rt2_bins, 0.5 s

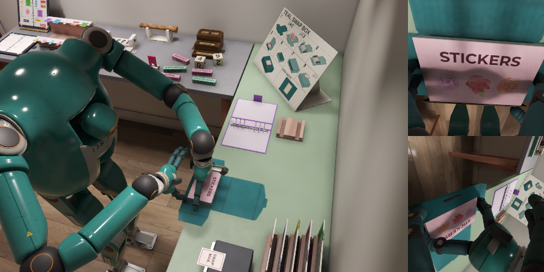R 405 7 86, 13 76 -64, -12 65 75, 126, tips 0 -81 141, 12 81 143, -12 81 143. L 467 21 7, -4 0 -100, 1 -100 0, 126, tips 0 88 137, 12 -88 138, -12 -87 138. Base. Camera 719 -611 989, -24 64 -73, 95 30 -5

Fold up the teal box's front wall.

0 118 127 130 128 128 128 0 128 127 128 128 128 128 128 128 128 128 128 128 128 128 128 0 128 128 129 128 129 129 128 129 129 128 128 128
